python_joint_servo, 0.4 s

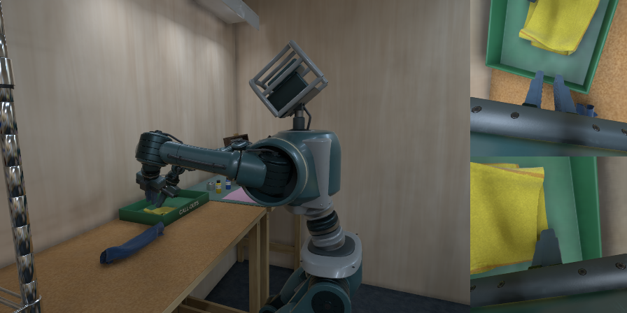R joints 89 13 -107 49 -87 48 -56, 700 -89 24, 45 20 -87, 89 3 46, 0. L joints 104 23 -111 76 -77 54 139, 605 63 103, 30 -28 -91, -95 -2 -31, 18. Torso joints 350. Base. Camera -175 912 434, 42 -89 -14, -90 -43 -2
right.servo_j([1.547, 0.225, -1.864, 0.848, -1.511, 0.837, -0.985])
right.gripper.move(0.000)
left.servo_j([1.811, 0.398, -1.939, 1.330, -1.341, 0.947, 2.432])
left.gripper.move(0.018)
torso.move(0.350)
base.move(0.000, 0.000, 0.000)

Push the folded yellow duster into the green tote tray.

right.servo_j([1.450, 0.306, -1.684, 0.810, -1.323, 0.805, -1.305])
left.servo_j([1.720, 0.273, -1.908, 1.148, -1.407, 0.786, 2.378])
left.gripper.move(0.007)
